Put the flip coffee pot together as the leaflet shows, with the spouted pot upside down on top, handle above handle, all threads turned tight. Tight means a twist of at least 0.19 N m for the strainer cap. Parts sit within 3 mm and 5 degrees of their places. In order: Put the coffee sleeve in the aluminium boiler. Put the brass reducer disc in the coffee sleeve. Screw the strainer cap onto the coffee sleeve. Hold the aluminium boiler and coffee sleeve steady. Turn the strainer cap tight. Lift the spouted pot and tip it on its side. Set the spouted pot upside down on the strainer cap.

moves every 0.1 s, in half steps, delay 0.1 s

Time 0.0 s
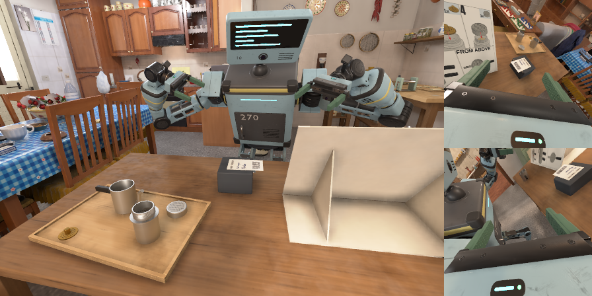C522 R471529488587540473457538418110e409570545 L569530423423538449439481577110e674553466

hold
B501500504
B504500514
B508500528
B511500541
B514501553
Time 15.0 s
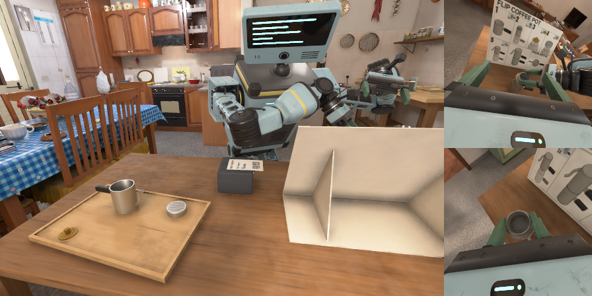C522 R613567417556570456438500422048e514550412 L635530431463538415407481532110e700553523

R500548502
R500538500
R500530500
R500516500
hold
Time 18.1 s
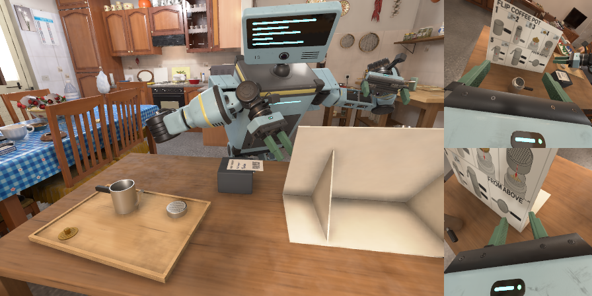C522 R537563383544571445422500437044e442549431 L635530431463538415407481533110e700553523

R402510456500508500500e439482563
R402510458500508500500e445478562
R401510460500508500500e453482560
R399510463500508500500e460482557
R400508467498508500500e464480556
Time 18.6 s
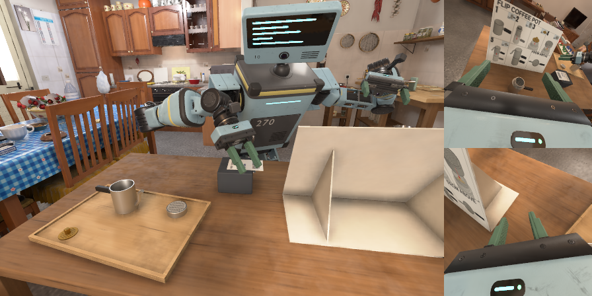C522 R510565371540571442418500443044e427544447 L635530431463537415407481533110e700553524

R397510471498508500500e468478555
R395510476500508500500
R394510480500508500500
R395510482498508500500
R395510484498508500500
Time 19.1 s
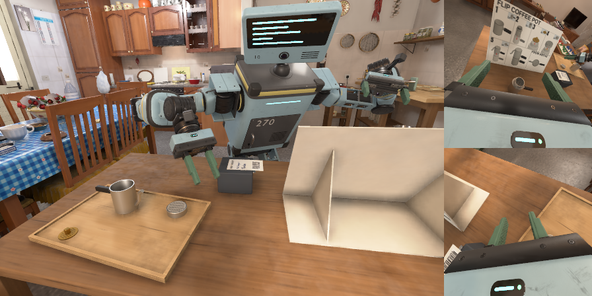C522 R482568364536570438414499449044e419538462 L635530431463538415407481533110e700553523

R395512484500508500500
R395510484500508500500
R395510484500508500500
R395510482498508500500
R395512482498508500500
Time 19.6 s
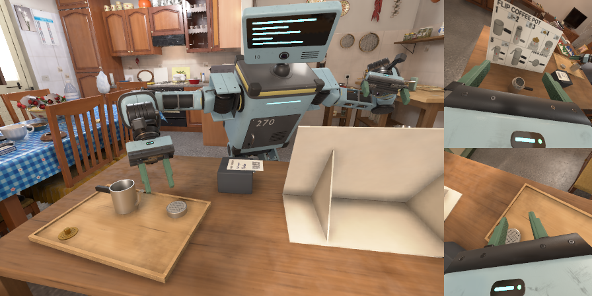C522 R454571359531570436410499456044e417533469 L635530431463538415407481533110e700553523

R395512484500508500500
R395510484500510500500
R395510484498510500500
R395510484498508500500
R395510484500508500500
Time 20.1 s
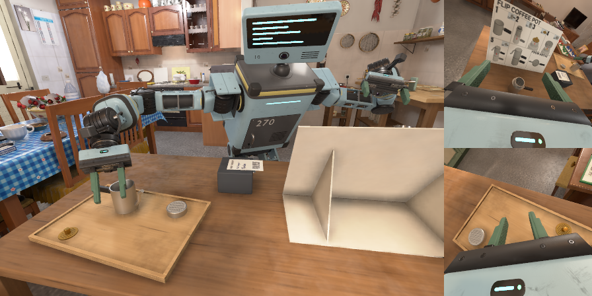C522 R425574354527569433407499463044e417535468 L635530431463538415407481533110e700553523

R399510483500508500500
R405510484498508500500
R424508488498506500500
R447506492500504500500
R473502495
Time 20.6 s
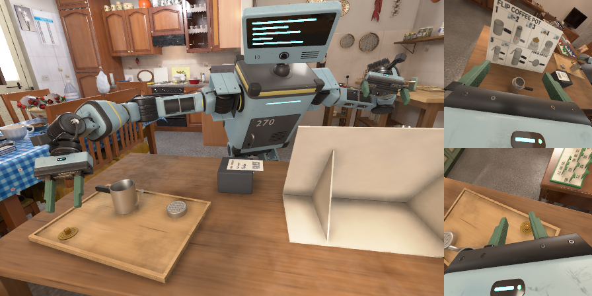C522 R403576350524569431405500468044e421541458 L635530431463538415407481532110e700553523

R491500498
hold
hold
hold
hold
R500524500
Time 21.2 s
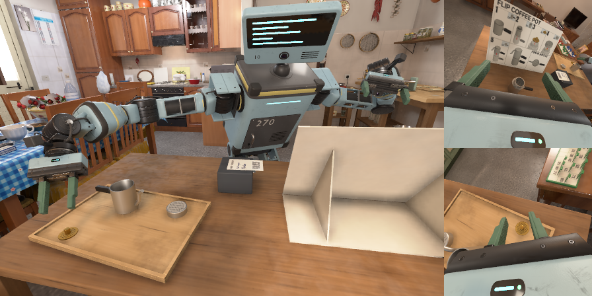C522 R402576350523569431405500468044e421541457 L635530431463538415407481532110e700553523

R498546500
R498552500498502500500
R500546500
R500538502
R500530500500500500460
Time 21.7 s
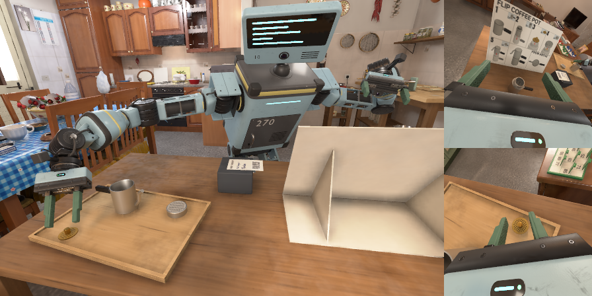C522 R402588350522568430405499469044e421543458 L635530431463538415407481533110e700553523

R500518500500500500460
R500508500500500500460
R500502500500500500473
hold
hold
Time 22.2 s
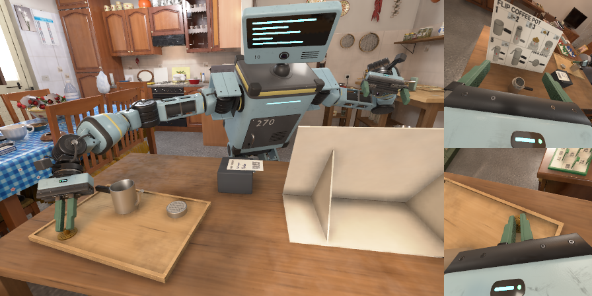C522 R401591350522568430405499469010e421544457 L635530431463538415407481532110e700553523

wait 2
R500476500
R502450500
R504428501500498500500
R515424503502496500500
R547440509502494500500
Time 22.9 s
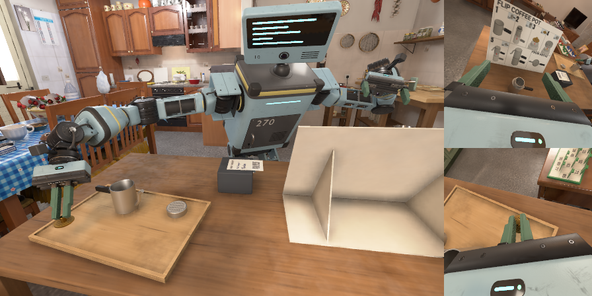C522 R403577350523569431405500468010e421541459 L635530431463538415407481532110e700553523

R585466516500494500500
R604484522500494500500
R609490524500494498500
R606492522502494498500
R606492520502494500500e496486519
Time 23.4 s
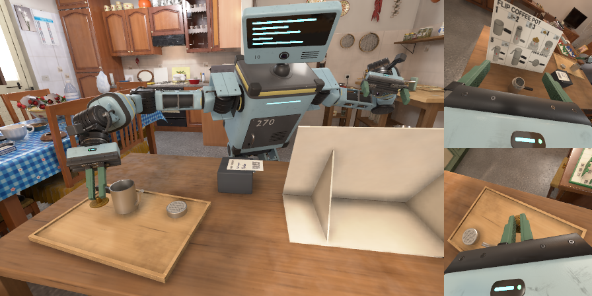C522 R429571356527569433407500463010e417532470 L635530431463538415407481532110e700553523

R608492520500492500500e497494515
R608490522500492500500
R606490522502494500500
R606490522502494498500
R608492522500494498500
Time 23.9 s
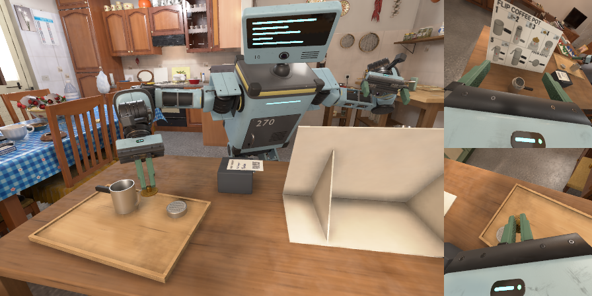C522 R458569363530569435409500458010e417530472 L635530431463538415407481532110e700553523

R608490522500494500500
R606490520502494500500
R606492520502494500500
R606492522500494500500
R607490526500494500500
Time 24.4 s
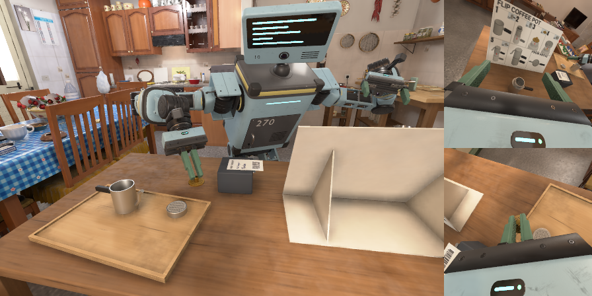C522 R487566369534570436412500453010e419537463 L635530431463538415407481532110e700553523

R604490531500494500500
R603490535500492498500e526536446
R601492539502492498500e533532441
R600492544502494500500e540534435
R599492546500494500500e552534431
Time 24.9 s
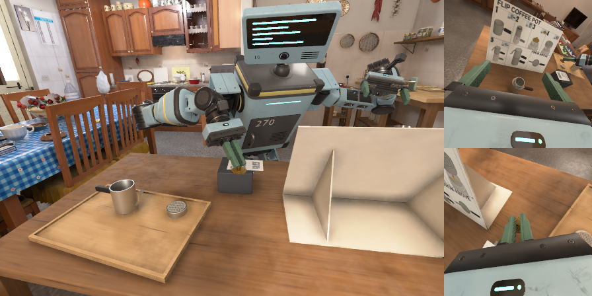C522 R514564380538570439415501448010e427547447 L635530431463538415407481532110e700553523

R599490546500494500500e557532428
R597492548500494500500e569528425
R597492550500494500500e575524426
R597492550500494500500
R597492548502494500500
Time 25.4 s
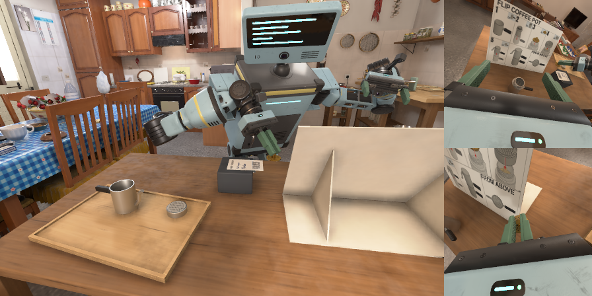C522 R540561394541569441418500443010e447554428 L635530431463538415407481532110e700553523

R597492548500494500500
R597490548500494500500
R597490550500494500500e616492449
R597492550500494500500e612482458
R597492548500494500500e603464466
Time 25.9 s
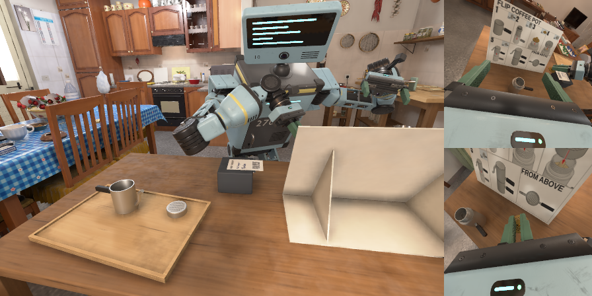C522 R566559407544569443421500439010e477554413 L635530431463538415407481532110e700553523

R597490548500494500500e599444473
R597490548500494500500e598446481
R595492551500494498500e600446493
R591500548500494498500e589454499
R581510541500492500500e583476506
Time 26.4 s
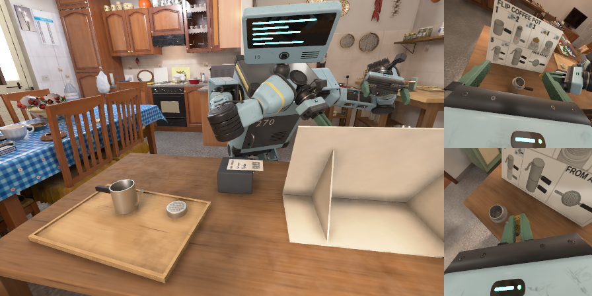C522 R592557421547569445424500435010e505540410 L635530431463538415407481532110e700553523

R552526527e548502505
R523536512500496498500e519520504
R505526503e502520502
R500510502e496508499
hold
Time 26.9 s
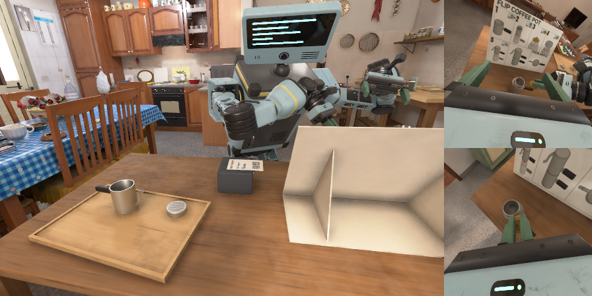C522 R599563425549568446426501433010e511542411 L635530431463538415407481532110e700553523

hold
R522502486
R543504471500500502500
R555506467
R551508470
